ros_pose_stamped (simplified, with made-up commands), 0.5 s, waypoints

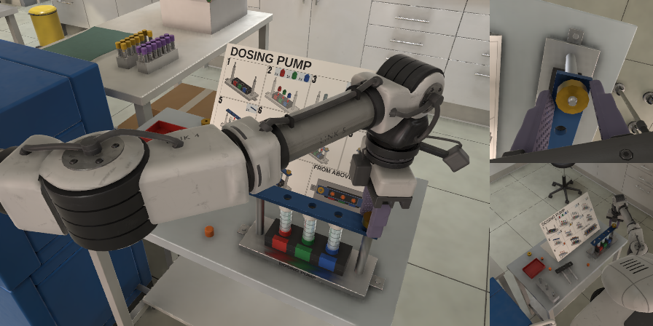R 634 -548 141, -2 0 -100, -88 -48 1, 37. Base. Camera 167 -597 579, 68 41 -61, 50 -86 -1
pose: {position: {x: 0.6338, y: -0.5476, z: 0.1406}, orientation: {x: 0.859, y: -0.512, z: -0.008, w: 0.003}}
gripper: {position: 0.0373}
base: {forward: 0.0000, left: 0.0000, turn_left: 0.000}

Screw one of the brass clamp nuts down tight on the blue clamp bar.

pose: {position: {x: 0.6339, y: -0.5477, z: 0.1403}, orientation: {x: 0.848, y: -0.530, z: -0.009, w: 0.005}}
gripper: {position: 0.0203}
base: {forward: -0.0007, left: 0.0002, turn_left: 0.000}
